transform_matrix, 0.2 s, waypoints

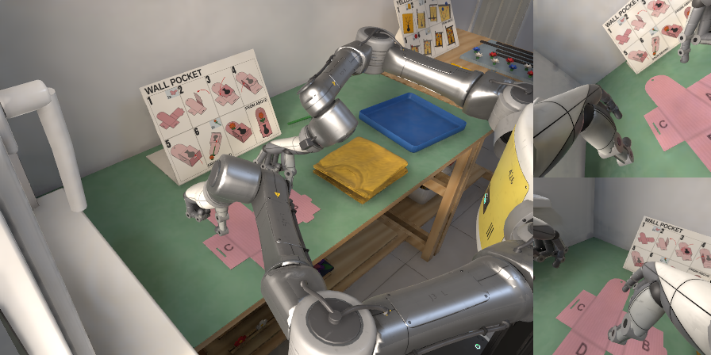R 618 1 161, 15 32 -94, 91 -40 1, 49, tips 11 6 134, 16 96 136, 6 47 80, -11 43 72. L 702 167 152, -1 0 -100, -88 47 1, 24, tips 15 -22 124, 17 -77 125, 6 -47 79, -11 -44 70. Base. Camera 380 790 858, 23 -74 -64, -95 -31 2
right matrix: 0.377 0.914 0.148 0.618 0.859 -0.405 0.315 0.001 0.348 0.008 -0.937 0.161; gripper: 0.049; thumb: 0.011 0.006 0.134; index: 0.016 0.096 0.136; middle: 0.006 0.047 0.080; ring: -0.011 0.043 0.072
left matrix: -0.473 -0.881 -0.009 0.702 -0.881 0.473 0.004 0.167 0.001 0.010 -1.000 0.152; gripper: 0.024; thumb: 0.015 -0.022 0.124; index: 0.017 -0.077 0.125; middle: 0.006 -0.047 0.079; ring: -0.011 -0.044 0.070
base: 0.000 0.000 0.000

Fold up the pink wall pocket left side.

right matrix: 0.442 0.874 0.203 0.631 0.790 -0.487 0.372 -0.005 0.424 -0.004 -0.906 0.091; thumb: 0.011 0.005 0.134; middle: 0.006 0.046 0.080; ring: -0.010 0.043 0.072
left matrix: -0.419 -0.908 -0.001 0.718 -0.908 0.419 0.000 0.151 0.000 0.001 -1.000 0.072; gripper: 0.028; thumb: 0.014 -0.019 0.122; index: 0.017 -0.081 0.123; middle: 0.006 -0.047 0.080; ring: -0.010 -0.043 0.072
